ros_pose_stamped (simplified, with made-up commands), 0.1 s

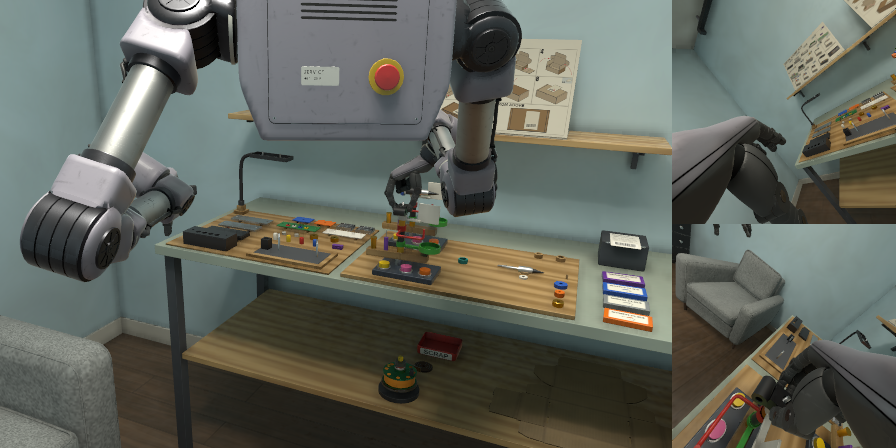R 546 -241 970, -1 3 -100, 43 90 2, 19, tips 15 29 124, 22 64 125, 5 63 125, -12 42 56, -28 40 51. L 339 310 1030, 50 0 -86, -86 0 -50, 96, tips 15 12 123, 26 -105 124, 5 -106 125, -16 -106 122, -40 -102 103. Base. Camera -864 108 1377, 95 -12 -30, -12 -99 2
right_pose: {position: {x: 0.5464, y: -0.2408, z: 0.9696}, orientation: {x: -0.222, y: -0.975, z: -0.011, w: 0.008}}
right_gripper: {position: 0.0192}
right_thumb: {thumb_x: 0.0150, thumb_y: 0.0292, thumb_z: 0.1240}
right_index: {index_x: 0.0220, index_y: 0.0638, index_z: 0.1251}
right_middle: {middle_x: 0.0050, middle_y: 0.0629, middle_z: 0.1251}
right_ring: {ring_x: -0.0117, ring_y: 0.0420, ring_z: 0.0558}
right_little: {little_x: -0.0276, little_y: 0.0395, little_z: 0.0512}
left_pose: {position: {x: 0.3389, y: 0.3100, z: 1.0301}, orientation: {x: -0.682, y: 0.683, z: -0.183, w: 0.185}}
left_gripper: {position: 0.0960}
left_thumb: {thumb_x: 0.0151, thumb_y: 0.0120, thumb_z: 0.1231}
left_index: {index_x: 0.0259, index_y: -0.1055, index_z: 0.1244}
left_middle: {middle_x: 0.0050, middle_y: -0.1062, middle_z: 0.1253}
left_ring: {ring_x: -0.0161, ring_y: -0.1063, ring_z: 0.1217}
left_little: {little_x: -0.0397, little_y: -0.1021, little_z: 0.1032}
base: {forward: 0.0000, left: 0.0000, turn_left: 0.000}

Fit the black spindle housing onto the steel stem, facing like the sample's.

right_pose: {position: {x: 0.5466, y: -0.2409, z: 0.9698}, orientation: {x: -0.222, y: -0.975, z: -0.011, w: 0.008}}
right_gripper: {position: 0.0046}
right_thumb: {thumb_x: 0.0155, thumb_y: 0.0396, thumb_z: 0.1211}
right_index: {index_x: 0.0215, index_y: 0.0590, index_z: 0.1237}
right_middle: {middle_x: 0.0050, middle_y: 0.0571, middle_z: 0.1227}
right_ring: {ring_x: -0.0116, ring_y: 0.0421, ring_z: 0.0557}
right_little: {little_x: -0.0273, little_y: 0.0392, little_z: 0.0520}
left_pose: {position: {x: 0.3391, y: 0.3099, z: 1.0301}, orientation: {x: -0.682, y: 0.683, z: -0.183, w: 0.185}}
left_thumb: {thumb_x: 0.0150, thumb_y: 0.0120, thumb_z: 0.1231}
left_little: {little_x: -0.0397, little_y: -0.1020, little_z: 0.1032}
base: {forward: 0.0001, left: 0.0000, turn_left: 0.000}
